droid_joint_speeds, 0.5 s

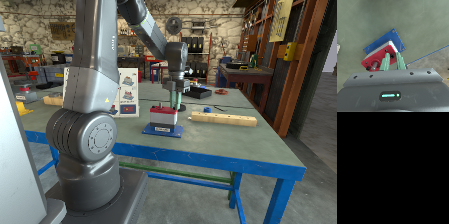R joints 16 24 98 0 58 -168, 434 -174 128, 0 0 -100, -47 -88 0, 18. Torso joints 449. Base. Camera -264 -262 367, 92 15 -36, 17 -98 2

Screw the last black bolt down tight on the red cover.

[0.00, 0.00, 0.00, 0.00, 0.00, 0.00, 1.00, 0.000, 0.000, 0.000, 0.000]
